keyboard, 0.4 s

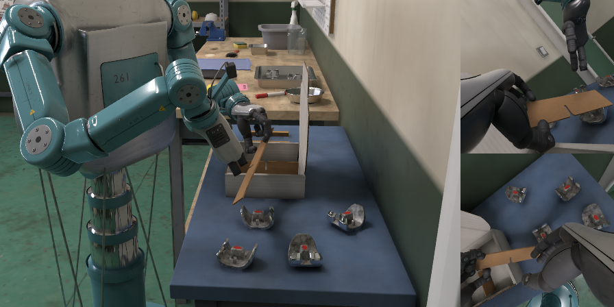R 2 361 1006, 10 49 87, 45 76 -48, 32, tips 15 23 125, 21 70 126, 4 70 126. L 70 394 1108, 28 76 -59, -43 65 63, 25, tips 16 -19 107, 16 -74 108, 6 -44 63. Base. Camera 1400, 0 34 94, 100 1 0

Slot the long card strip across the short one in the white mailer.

R> d18 f30 w7 i6 q10 l9 x1 L> a1 r2 w2 k7 e11 j11 x15
